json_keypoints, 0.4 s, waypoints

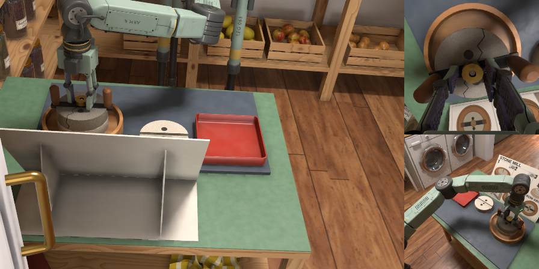R 781 -226 122, 0 0 -100, 6 100 0, 41. Camera 1773 158 886, -77 -5 -64, -14 99 10
{"arm": {"points": [781.6, -225.8, 241.7, 779.7, -256.8, 121.8, 783.3, -195.4, 121.6]}}

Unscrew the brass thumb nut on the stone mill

{"arm": {"points": [782.1, -225.4, 241.7, 761.2, -248.4, 121.8, 802.4, -202.7, 121.7]}}
